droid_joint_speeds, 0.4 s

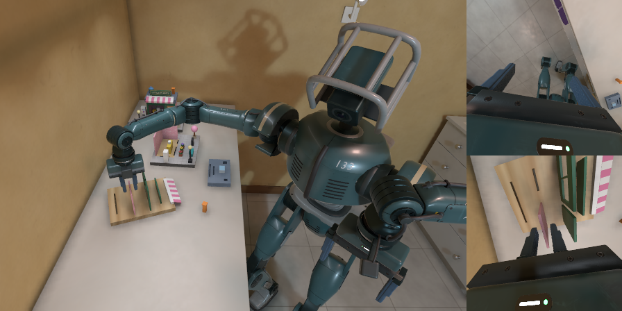R joints 71 73 -66 82 84 -94 121, 455 -501 903, 0 0 -100, -91 41 0, 25. L joints -26 135 51 113 132 -87 52, 360 211 1110, 0 0 -100, 0 -100 0, 110. Torso joints 344. Base. Camera 777 227 1624, -61 -51 -60, -68 72 7

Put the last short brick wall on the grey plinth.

[-0.08, -0.01, -0.02, -0.01, -0.01, 0.10, 0.00, 0.77, 0.00, 0.00, 0.00, 0.00, 0.00, 0.00, 0.00, 0.00, 0.000, 0.000, 0.000, 0.000]
